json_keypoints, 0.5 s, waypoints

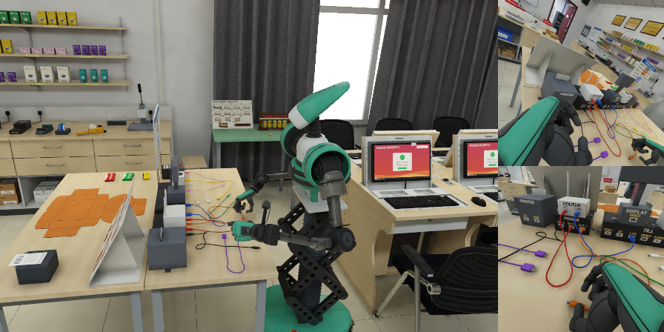R 323 -127 37, 3 52 -85, 100 -6 0, 10, tips 17 29 106, 18 65 107, 7 43 74, -10 40 66, -21 39 59. L 395 288 217, -14 -91 -40, -99 15 1, 10, tips 17 -29 106, 17 -65 108, 7 -44 74, -10 -40 66, -21 -39 59. Base. Camera 587 1536 934, -16 -92 -35, -99 16 3
{"right": {"points": [319.6, -190.0, 138.9, 308.2, -126.4, 36.7, 338.6, -128.3, 36.7], "thumb": [17.3, 28.7, 106.2], "index": [17.5, 65.1, 107.4], "middle": [6.7, 43.1, 74.4], "ring": [-10.1, 40.1, 65.7], "little": [-21.1, 39.3, 59.1]}, "left": {"points": [412.3, 396.2, 265.0, 380.7, 289.8, 217.0, 410.1, 285.4, 216.7], "thumb": [17.3, -29.5, 106.1], "index": [17.5, -64.7, 108.0], "middle": [6.6, -43.7, 74.2], "ring": [-9.7, -40.1, 66.1], "little": [-21.2, -38.7, 59.5]}, "base": [0.0, 0.0, 0.000]}

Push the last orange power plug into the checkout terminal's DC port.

{"right": {"points": [318.9, -186.9, 119.1, 307.9, -123.9, 16.4, 338.4, -125.6, 16.6], "thumb": [17.1, 29.4, 106.2], "index": [17.1, 64.9, 108.2], "middle": [6.6, 43.2, 73.7], "ring": [-10.2, 40.9, 64.7], "little": [-21.6, 39.4, 58.3]}, "left": {"points": [413.1, 396.2, 265.2, 381.6, 289.8, 217.2, 410.6, 285.4, 216.9], "thumb": [16.5, -29.2, 106.1], "index": [17.4, -64.5, 108.0], "middle": [6.6, -43.9, 73.6], "ring": [-9.8, -40.1, 65.7], "little": [-20.6, -38.8, 58.8]}, "base": [0.0, 0.2, 0.000]}
